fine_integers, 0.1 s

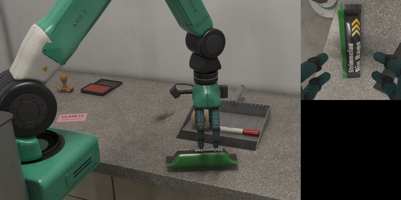R 403 -271 100, 0 0 -100, 92 39 0, 74, tips 19 -45 147, 18 45 147, -18 44 147, -18 -45 147. Camera -531 -587 637, 82 41 -40, 42 -90 -7
40310,-27129,10021,17365,26155,-5,7405,1867,-4480,14660,1842,4525,14674,-1842,4443,14656,-1842,-4483,14659

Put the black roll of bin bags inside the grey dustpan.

40367,-27120,9503,17357,26158,4,7431,1867,-4480,14656,1842,4573,14705,-1842,4478,14656,-1842,-4533,14722
